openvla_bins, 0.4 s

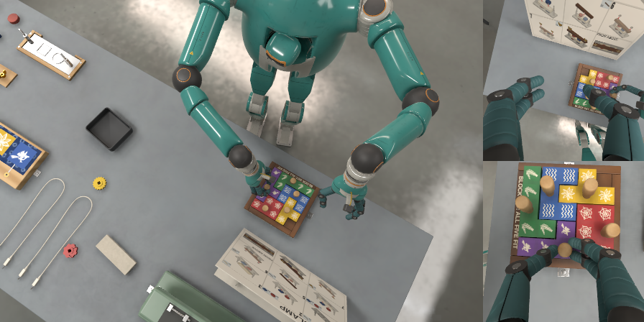R 91 90 1254, 40 44 80, -43 86 -26, 14, tips 0 -16 145, 12 15 146, -12 16 146. L 276 137 1008, -9 61 79, -94 -31 13, 59, tips 0 39 145, 12 -38 146, -12 -38 146. Base. Camera 1283, 0 -27 -96

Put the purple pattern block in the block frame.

128 128 128 128 128 128 62 128 121 128 128 134 128 128 135 128 128 128 128 128 128 128 121 128 128 128 128 128 128 128 128 128 128 128 128
